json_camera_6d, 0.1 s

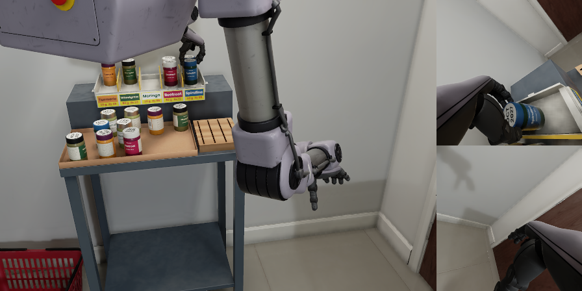R 294 133 1104, 29 83 48, 55 -55 63, 96, tips 15 -12 123, 26 105 124, 5 106 125, -16 106 122, -40 102 103. L -102 -311 1441, -20 69 70, -83 26 -49, 46, tips 15 -15 125, 23 -76 126, 5 -76 125, -12 -43 56, -28 -40 51. Base. Camera 1365, -2 -89 -45
{"right": {"position": [0.294, 0.133, 1.104], "rotation": [-0.785, -0.084, 0.613, 0.549, -0.553, 0.627], "gripper": 0.096, "thumb": [0.015, -0.012, 0.123], "index": [0.026, 0.105, 0.124], "middle": [0.005, 0.106, 0.125], "ring": [-0.016, 0.106, 0.122], "little": [-0.040, 0.102, 0.103]}, "left": {"position": [-0.102, -0.311, 1.441], "rotation": [0.520, 0.679, -0.518, -0.830, 0.259, -0.494], "gripper": 0.046, "thumb": [0.015, -0.015, 0.125], "index": [0.023, -0.076, 0.126], "middle": [0.005, -0.076, 0.125], "ring": [-0.012, -0.043, 0.056], "little": [-0.028, -0.040, 0.051]}, "base": [0.000, 0.000, 0.000]}

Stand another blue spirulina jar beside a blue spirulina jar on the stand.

{"right": {"position": [0.294, 0.133, 1.104], "rotation": [-0.785, -0.083, 0.613, 0.549, -0.553, 0.627], "gripper": 0.096, "thumb": [0.015, -0.012, 0.123], "index": [0.026, 0.105, 0.124], "middle": [0.005, 0.106, 0.125], "ring": [-0.016, 0.106, 0.122], "little": [-0.040, 0.102, 0.103]}, "left": {"position": [-0.102, -0.311, 1.441], "rotation": [0.520, 0.678, -0.519, -0.830, 0.258, -0.494], "gripper": 0.049, "thumb": [0.015, -0.013, 0.125], "index": [0.023, -0.078, 0.126], "middle": [0.005, -0.078, 0.125], "ring": [-0.012, -0.043, 0.056], "little": [-0.027, -0.040, 0.051]}, "base": [0.000, 0.000, 0.000]}
